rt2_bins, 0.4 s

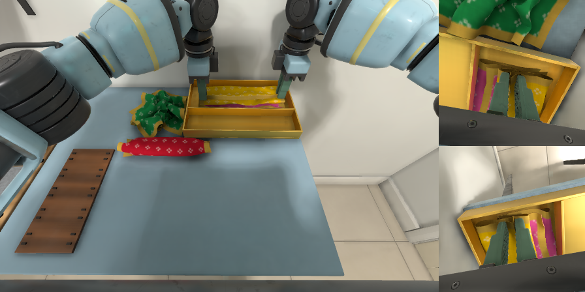R 677 -176 34, 0 0 -100, -100 0 0, 11. L 668 48 34, 0 -1 -100, 100 0 0, 10. Base. Head 0 54. Camera 242 0 372, 58 0 -81, 0 -100 0

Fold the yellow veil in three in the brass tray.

0 127 129 138 128 122 128 195 127 128 138 128 122 128 195 128 128 128 128 128
